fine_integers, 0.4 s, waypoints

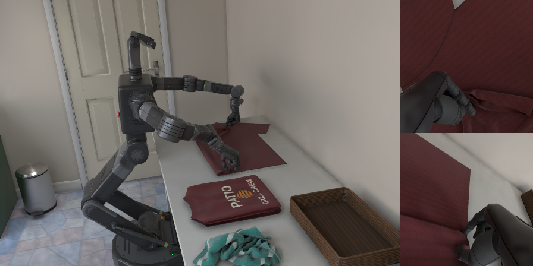R 410 -336 821, 1 0 -100, 97 -23 1, 13, tips 15 26 124, 15 66 125, 6 43 74, -10 40 66, -21 39 60. L 512 166 841, -77 -1 -64, -64 0 77, 0, tips 9 -54 119, 20 -34 119, 6 -46 64, -10 -43 56, -22 -41 51. Base. Camera 22 -1891 1667, 15 91 -38, 98 -18 -7
41036,-33646,82086,24626,19418,166,1323,1511,2647,12393,1536,6605,12506,639,4335,7442,-982,4026,6605,-2127,3921,5971,51218,16595,84096,17040,-16918,-7878,0,875,-5372,11870,1966,-3445,11854,611,-4592,6358,-989,-4319,5598,-2220,-4145,5130,0,0,0

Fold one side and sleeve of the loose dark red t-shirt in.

43938,-34168,82082,24574,19219,468,1305,1522,2733,12495,1513,6644,12510,630,4330,7487,-990,4038,6609,-2139,3848,5934,51219,16560,84082,17039,-16920,-7878,0,1764,-7025,11011,2255,-2008,10889,617,-4543,6281,-997,-4336,5566,-2194,-4144,5136,17,-1,0
